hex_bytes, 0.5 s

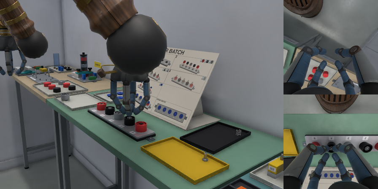R -39 300 908, 1 100 0, 15 0 99, 19, tips 0 -19 178, 20 0 179, 0 19 178, -20 0 178. L -667 248 1358, 0 100 0, -93 0 -36, 47, tips 0 33 179, 33 0 179, 0 -34 179, -34 0 179. Base. Camera 371, 0 26 97, 100 -1 0

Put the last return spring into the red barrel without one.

35761680B8078187AAE328007F380780080080080081880D7F48008008047FE7FE800800800C1E800800800800800800800800800800800800800800800
